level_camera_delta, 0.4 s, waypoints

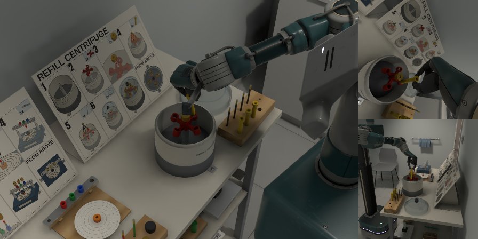R 38 938 951, 21 92 32, -81 -2 59, 5, tips 15 32 124, 16 60 126, 7 44 68, -10 41 60, -22 40 54. Base. Camera 1169, 1 74 68, 100 -1 0

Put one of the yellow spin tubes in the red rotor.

R501506502500500500495t500504499i501495499m500500500r500500500l500500500 B500500500
